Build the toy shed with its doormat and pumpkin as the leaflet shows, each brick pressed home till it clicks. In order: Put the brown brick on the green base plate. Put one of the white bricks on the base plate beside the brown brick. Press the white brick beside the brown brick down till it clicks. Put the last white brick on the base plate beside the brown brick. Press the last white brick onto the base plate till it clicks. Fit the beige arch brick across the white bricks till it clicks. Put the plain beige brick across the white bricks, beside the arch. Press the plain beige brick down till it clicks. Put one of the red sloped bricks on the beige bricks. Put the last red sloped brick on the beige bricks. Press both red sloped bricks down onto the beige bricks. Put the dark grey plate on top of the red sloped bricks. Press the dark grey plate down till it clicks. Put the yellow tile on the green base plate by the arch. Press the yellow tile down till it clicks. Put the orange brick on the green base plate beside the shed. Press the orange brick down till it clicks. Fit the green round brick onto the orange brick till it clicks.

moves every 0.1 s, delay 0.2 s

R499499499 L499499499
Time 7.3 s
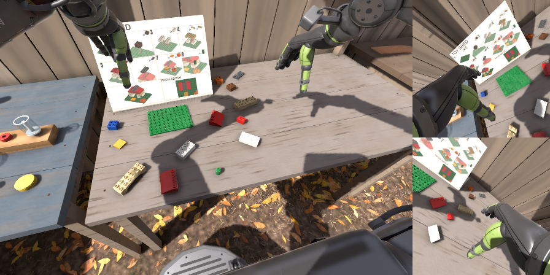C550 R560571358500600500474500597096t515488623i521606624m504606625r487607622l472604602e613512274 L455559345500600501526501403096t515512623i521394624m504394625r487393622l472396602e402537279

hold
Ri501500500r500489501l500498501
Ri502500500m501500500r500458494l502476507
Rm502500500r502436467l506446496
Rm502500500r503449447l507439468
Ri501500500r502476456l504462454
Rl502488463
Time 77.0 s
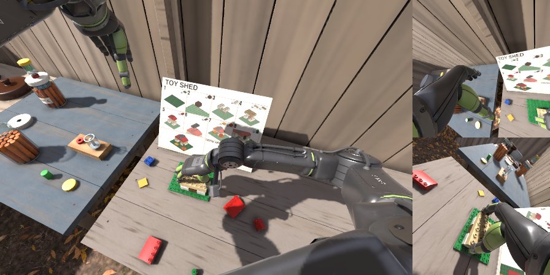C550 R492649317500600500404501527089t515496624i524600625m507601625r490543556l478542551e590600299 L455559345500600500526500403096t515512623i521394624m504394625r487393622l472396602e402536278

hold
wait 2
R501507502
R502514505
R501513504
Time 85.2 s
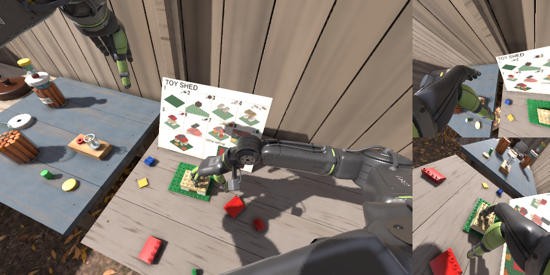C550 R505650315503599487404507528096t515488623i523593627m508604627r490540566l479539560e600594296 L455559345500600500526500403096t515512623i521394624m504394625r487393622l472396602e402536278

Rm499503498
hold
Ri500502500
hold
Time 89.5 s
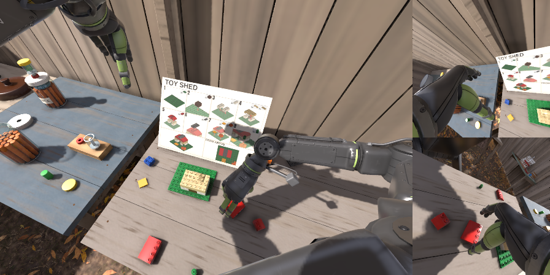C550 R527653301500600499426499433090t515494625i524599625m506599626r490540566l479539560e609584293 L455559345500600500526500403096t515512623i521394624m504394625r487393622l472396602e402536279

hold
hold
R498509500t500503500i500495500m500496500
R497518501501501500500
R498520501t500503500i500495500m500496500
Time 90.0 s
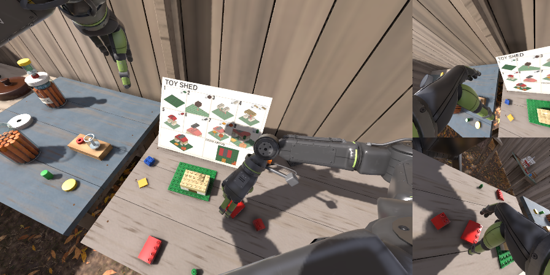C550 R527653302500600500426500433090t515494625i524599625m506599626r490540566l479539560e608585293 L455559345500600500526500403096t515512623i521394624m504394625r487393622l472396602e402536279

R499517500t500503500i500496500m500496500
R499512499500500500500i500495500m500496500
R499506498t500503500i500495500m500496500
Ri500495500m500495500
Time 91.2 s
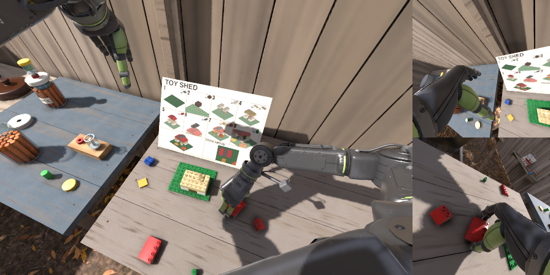C550 R526663302500600500425500434063t515503625i524580626m506582626r490540566l479539560e606589293 L455559345500600500526500403096t515512623i521394624m504394625r487393622l472396602e402536278

R500489499t500499500i500499500m500499500
R500482498t501517500i499491499m500493498r500500499l500500499
R498477499500499500500t502537496i499482497m500486495r500500497l500500497
R492477505500495500500t503548490i498478495m499479493
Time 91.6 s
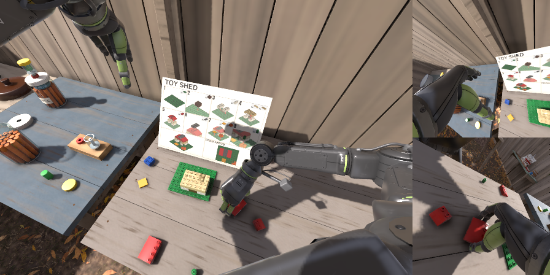C550 R526660302500600500425500434063t515501625i524579626m506578626r490540566l479539560e607587293 L455559345500600500526500403096t515512623i521394624m504394625r487393622l472396602e402536278

R484479510500490500500i498478495r500500497l501500497
R475481515500485500500t503547489i498476494m499478492r500500497l501501498
R469482520500483499500l501501498
R466484521500483499500t502546489r500500497l500500498e455502531
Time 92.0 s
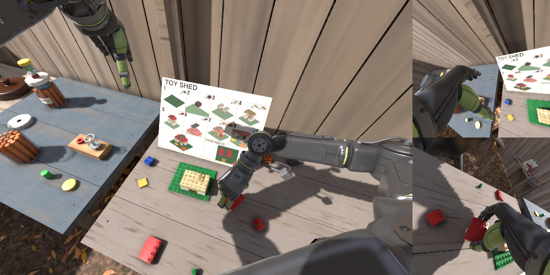C550 R522650305500600500433500426057t516506625i523578625m506578625r490540563l479539556e600587300 L455559345500600500526500403096t515512623i521394624m504394625r487393622l472396602e402536279

R468486519501484500500
R472489517501485500500m500478493r500501497l500500498
R475491515500487500500
R479494512500489500500
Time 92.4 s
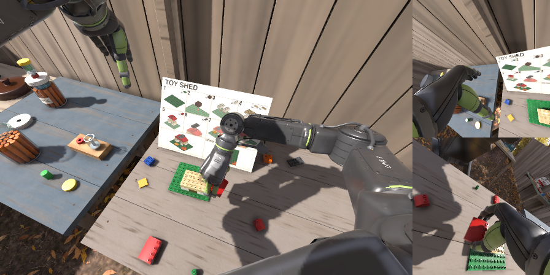C550 R510645313500600500451500413057t515505625i524577625m506578625r490540560l479540554e587588309 L455559345500600500526500403096t515512623i521394624m504394625r487393622l472396602e402536278

R483497510501491500500r500501498l500501498
R488501507501494500500
R493504504500495500500
R496504502500496500500t504546489r499501499l500501499
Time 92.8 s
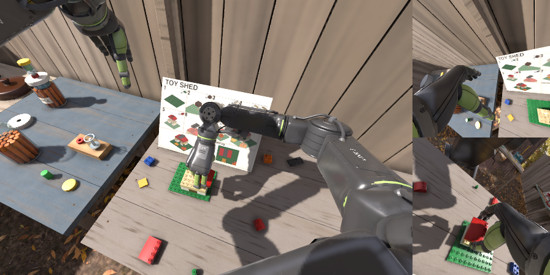C550 R500642319500600500467500406057t515505625i524577625m507578625r490541558l479540552e572587315 L455559345500600500526500403096t515512623i521394624m504394625r487393622l472396602e402536278

R498502501
R499501500501499500500
hold
hold
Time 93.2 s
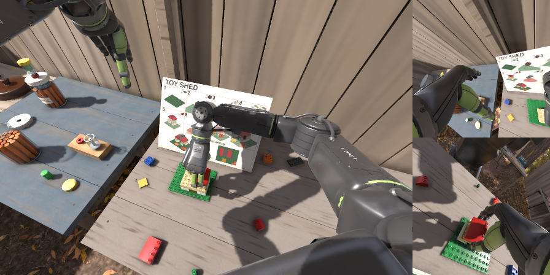C550 R498644321500600500472500404057t515505625i524577625m507578625r490542556l478542551e568588316 L456559345500600500526500403096t515512623i521394624m504394625r487393622l472396602e402536278

hold
hold
R500508497500502500500
R500516495500503500500
R500514495500503500500
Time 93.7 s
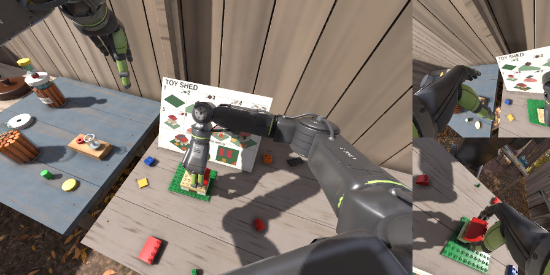C550 R498644321500600500473500404057t515505625i524577625m507578625r490542556l478542551e567588316 L455559345500600500526500403096t515512623i521394624m504394625r487393622l472396602e402536278

R498507497
R498503498
R498502498
R499501498
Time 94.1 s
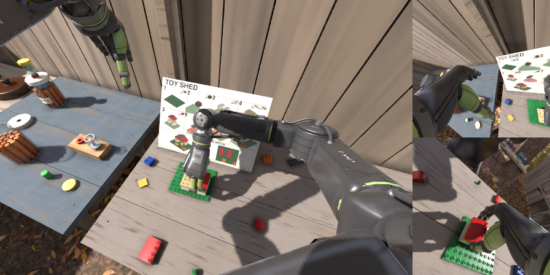C550 R497650320500600500469500405057t515505625i524577625m507578625r490542556l478542551e567591314 L455559345500600500526500403096t515512623i521394624m504394625r487393622l472396602e402536278

R499501498t505546490m498478493r500501500
hold
hold
R500501499
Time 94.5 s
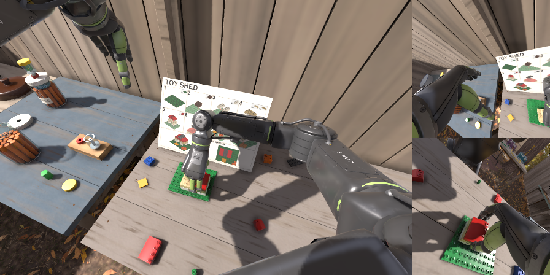C550 R497651320500600500469500405057t515505625i524577625m507578625r490542556l478542551e567591314 L455559345500600500526500403096t515512623i521394624m504394625r487393622l472396602e402536278

hold
hold
R501503499
R501505498
R502506498
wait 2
R501502499499500500500t502525498i499488498m500489497
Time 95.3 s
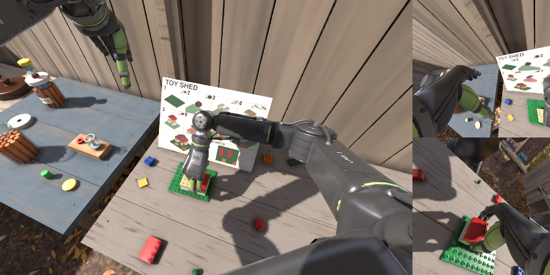C550 R497651320500600501470501405057t515505625i524577625m506577625r490543556l478542551e567591314 L455559345500600500526500403096t515512623i521394624m504394625r487393622l472396602e402536279

R501499499t500501500i500499500m500499500
R500498499t500498500i500502500m500502500
R500497499t500496500i500504500m500504500
R500493499t500493499i500513500m500513500r500499502l500499501
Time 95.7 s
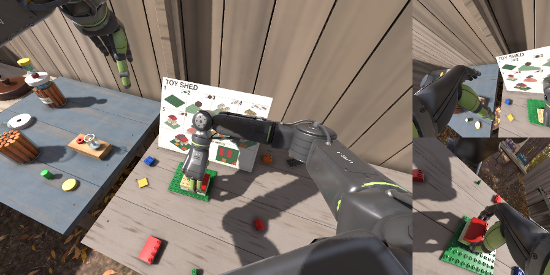C550 R497651319500600500470500405060t515503624i524578625m506578625r490543556l478542551e567591314 L455559345500600500526500403096t515512623i521394624m504394625r487393622l472396602e402536278

R501488499t500485498i500519500m500521500r500497503l501497503
R501484499t500492500m500517500r500498506l500499504e502490504
R499481498t500498501i500509500r500499504l501499503
R493483489t500504501m500502500r500500503l501499506
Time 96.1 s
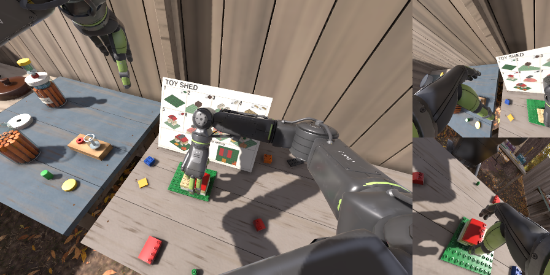C550 R497648319500600500470500405088t515492623i524594625m506595626r490541558l478540553e568591314 L456559345500600500526500403096t515512623i521394624m504394625r487393622l472396602e402536278

R485488478500501500500r500500502
R478494468t500502500r500500502
R473498462500501500500r500500502
R471501459500502500500r500500502
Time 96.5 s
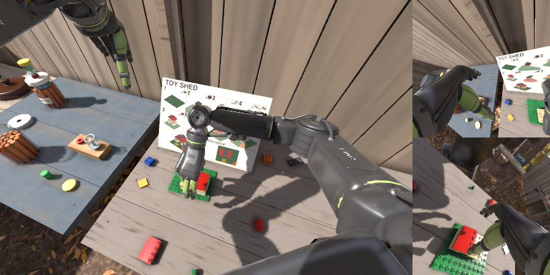C550 R491642311500600500469500405090t515494624i524599625m506600626r490540563l479539559e566589315 L455559345500600500526500403096t515512623i521394624m504394625r487393622l472396602e402536278

R470502458r500500502
R471503459500501500500r500500502
R471503459500501500500e474508497
R471503459500502500500e473507496
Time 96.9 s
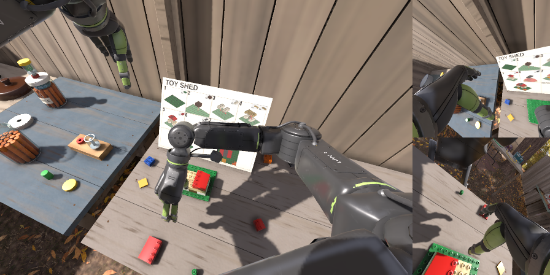C550 R479643296500600500467500406090t515494624i524599625m506600626r490540565l479539559e559593315 L455559345500600500526500403096t515512623i521394624m504394625r487393622l472396602e402536278

R472504459
R473508460500501501500
R475513464500502501500
R483516475
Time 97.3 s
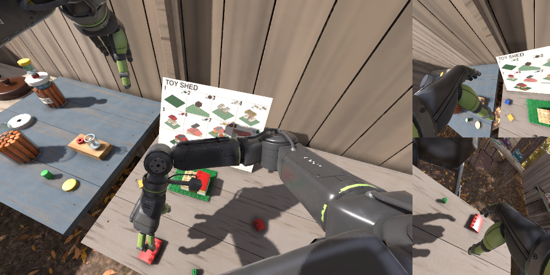C550 R465646276500600500465501406090t515494624i524599625m506600626r490540566l479539559e543598311 L456559345500600500526500403096t515512623i521394624m504394625r487393622l472396602e402536278

R492516488
R499510497
R501503499
hold
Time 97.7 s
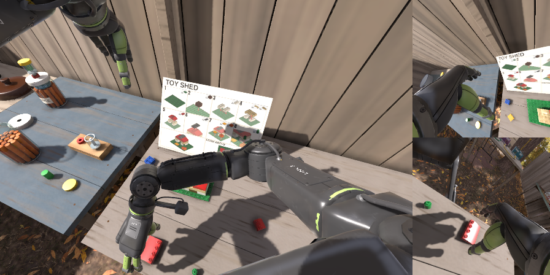C550 R460652269501600500464501407090t515494624i524599625m506600626r490540566l479539559e539601308 L456559345500600500526500403096t515512623i521394624m504394625r487393622l472396602e402536279

hold
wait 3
R502500500
hold
hold
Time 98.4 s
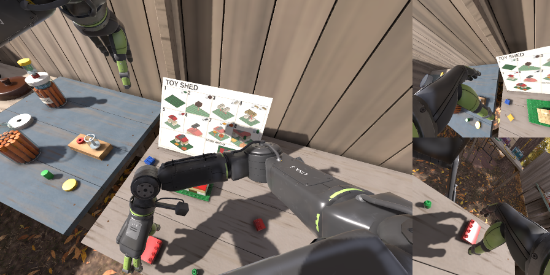C550 R460653269500600500464500407090t515494624i524599625m506600626r490540566l479539559e539602307 L456559345500600500526500403096t515512623i521394624m504394625r487393622l472396602e402536279

hold
R501509499t500505500i500495500m500496500
R500519499
R500521499i500496500m500496500
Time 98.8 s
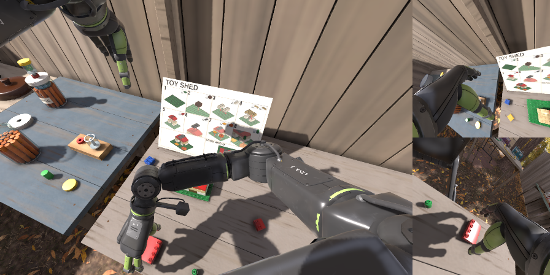C550 R460654270500600500464500407088t515495624i524598626m506599626r490540566l479539559e539603307 L456559345500600500526500403096t515512623i521394624m504394625r487393622l472396602e402536279

R501518499t500504500i500496500m500495500
R501512500t500505500i500496500
R501506500i500496500m500495500
Rt500504500i500496500m500495500
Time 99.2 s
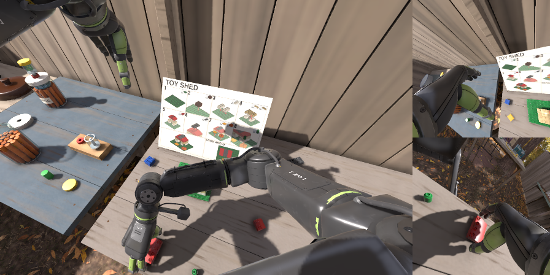C550 R460662270500600500464500407075t515502625i524592626m506593626r490540566l479539559e539606304 L455559345500600500526500403096t515512623i521394624m504394625r487393622l472396602e402536279

Rt500504500i500496500m500495500
Rt500504500i500496500m500495500
Rt500504500i500496500m500495500
Rt500504500i500495500m500495500
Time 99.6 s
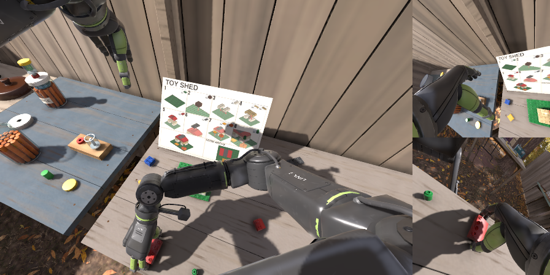C550 R460663270500600500464500407067t515506624i524587626m506588626r490540566l479539559e539606304 L455559345500600500526500403096t515512623i521394624m504394625r487393622l472396602e402536279

Rt500504500i500495500m500495500
R501498499t500499500i499500500m500499500
R501494499t501517499i499493500m500492499r500500499l500501499
R501489499t502535494i499485498m500485496r500500497l500500498
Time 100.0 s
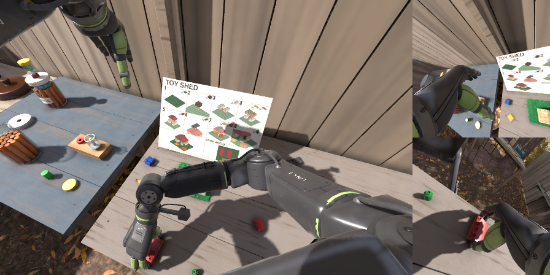C550 R460663270500600500464500407061t515507624i524583626m506583626r490540566l479539559e539606304 L456559345500600500526500403096t515512623i521394624m504394625r487393622l472396602e402536279

R500482499t504547487i499478496m500478493l501500497
R501477501t503545487i498477496r500500497l501500497
R506477510t504547486i498476496m499476493r500500497e505487511
R511481520499499500500r500500497l501500498
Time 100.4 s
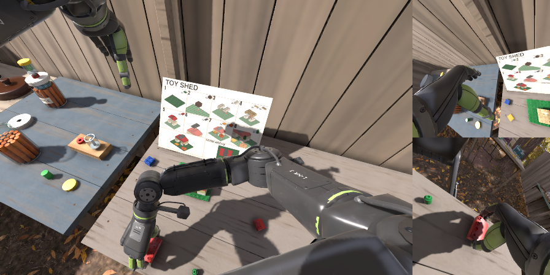C550 R460656270500600501464500407057t515511625i524583625m507583625r490540563l479539557e539603306 L456559345500600500526500403096t515512623i521394624m504394625r487393622l472396602e402536279

R515484531500498500500r500500497l500500498
R519487538500498500500
R521488542500498500500r500501497l500500498
R521489542500498500500
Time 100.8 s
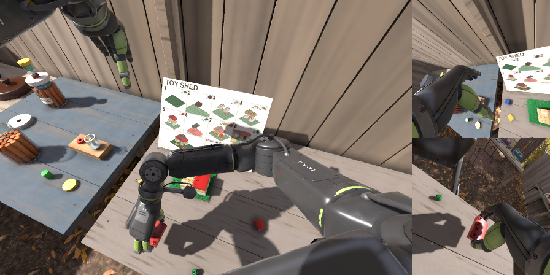C550 R465650280500600500465500406057t515511625i524583625m506582625r490540560l479539554e543599310 L456559345500600500526500403096t515512623i521394624m504394625r487393622l472396602e402536279

R520490542500498500500
R520490541500498500500r500501498l500501499
R520490540501498499500
R519491538501498499500
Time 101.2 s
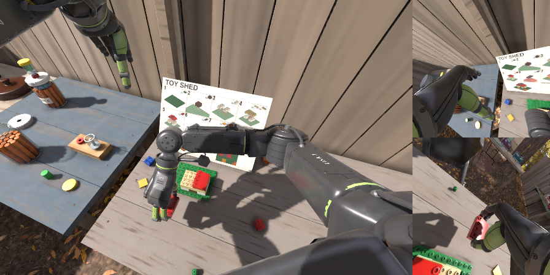C550 R474645299499600500468499405057t515511625i524583625m506582625r490541558l479539553e551594314 L456559345500600500526500403096t515512623i521394624m504394625r487393622l472396602e402536278

R516493534r499501499l500501499
R514495530500499500500e503489505
R512497524
R510499519500499500500
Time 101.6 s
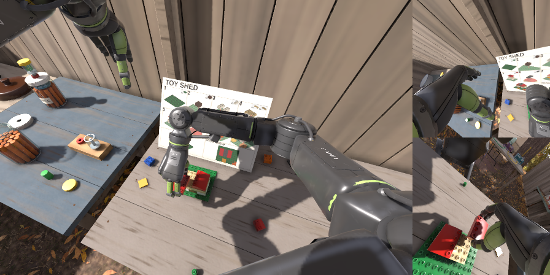C550 R482642315500600500470500405057t515511625i524583625m506582625r490542556l478541551e555590316 L456559345500600500526500403096t515512623i521394624m504394625r487393622l472396602e402536278

R507502514501499500500
R505505508
R503505504
R502503502
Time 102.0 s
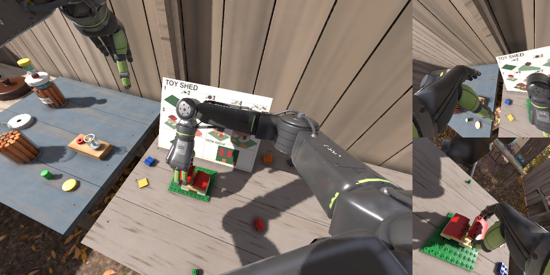C550 R486642323500600500472500404057t515511625i524583625m506582625r490542556l478541551e556587317 L456559345500600500526500403096t515512623i521394624m504394625r487393622l472396602e402536278

R501501501500499500500
hold
hold
R500499499
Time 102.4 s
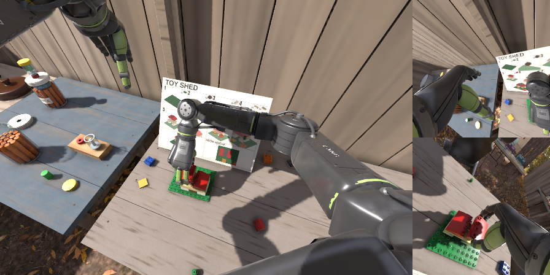C550 R486644324500600500473500404057t515511625i524583625m506582625r490542556l478541551e556587317 L456559345500600500526500403096t515512623i521394624m504394625r487393622l472396602e402536278

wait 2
R502509499t503546486r500501500l500501500
R504517499500499500500
R504515498
R502507498
R501503498
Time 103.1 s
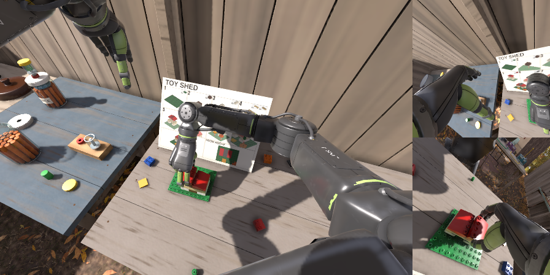C550 R487648324500600500473500404057t515511625i524583625m506583625r490543556l478542551e555589316 L456559345500600500526500403096t515512623i521394624m504394625r487393622l472396602e402536278

R500502498
R500501497
R500501497
hold
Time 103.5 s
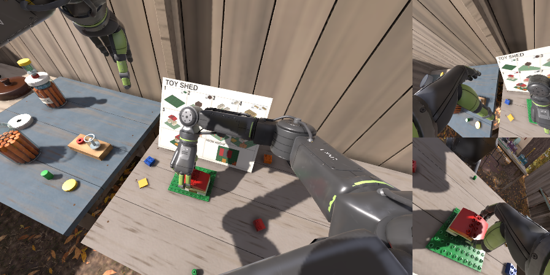C550 R487651324500600500473500404057t515511625i524583625m506582625r490543556l478542551e555590316 L456559345500600500526500403096t515512623i521394624m504394625r487393622l472396602e402536278

R501501499
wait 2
R500501499t501525496i499488499m500488498
R500500499t500501500i500500501m500499500
Rt500498500i500502500m500502500
R500499499t500496500i500504500m500504500
R500497499t500489499i500510499m500510500r500499502l500499501
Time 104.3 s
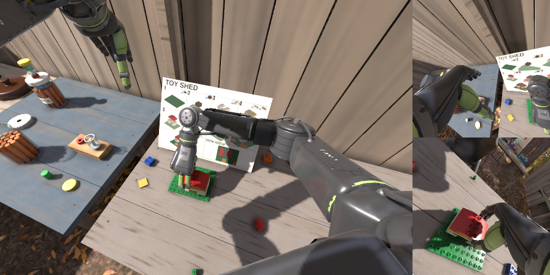C550 R487651324500600500473500404059t515509625i524583626m506583625r490543556l478542551e555591316 L455559345500600500526500403096t515512623i521394624m504394625r487393622l472396602e402536278

R500493499t500488499i500513500m500513500r500500504l501498505
R501481500500500498500t500493500i500506500m500507500r500499504l501499503
R502472501501500495500t500499500m500501500r500498506l501499505
R506479508501500493500t500503501i500497500r500498505l501499504
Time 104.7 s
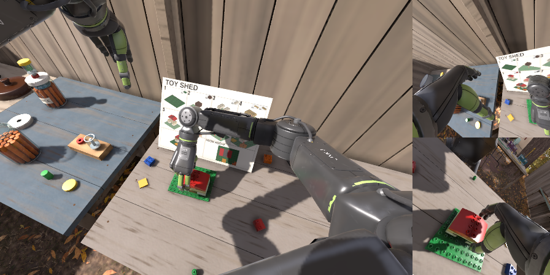C550 R487650323500600500473500404078t515500624i524593625m506593626r490542558l478541553e555590316 L456559345500600500526500403096t515512623i521394624m504394625r487393622l472396602e402536278

R512493515500500492500t500503500r500499504
R515499519500500492500m500499500r500500502l500500502
R514500518501500493500r500500502e491489505
R510502512501500495500l500500501e493493503
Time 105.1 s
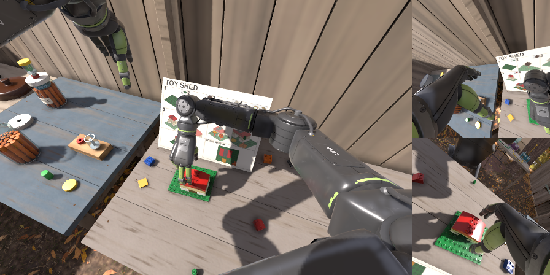C550 R490642327510600500473503404079t515499624i524594626m506594626r490540564l479539558e554585318 L456559345500600500526500403096t515512623i521394624m504394625r487393622l472396602e402536278

R505504505501500497500
R501507500
R500509499
R501510500
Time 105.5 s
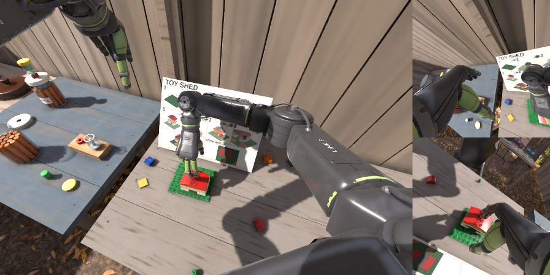C550 R495644333518598501474506404078t515500624i524593626m506594626r490540566l478539559e551583319 L456559345500600500526500403096t515512623i521394624m504394625r487393622l472396602e402536278

R503511500
R503512500
hold
R503511499m499502500
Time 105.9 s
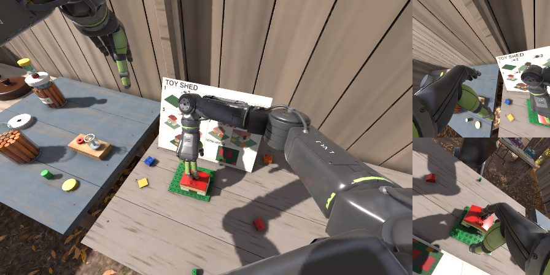C550 R495646334516599500474504404078t515500624i524594625m507592625r490540566l478539559e550584319 L455559345500600501526501403096t515512623i521394624m504394625r487393622l472396602e402536279

hold
Ri499498500m499502501
hold
R503511498
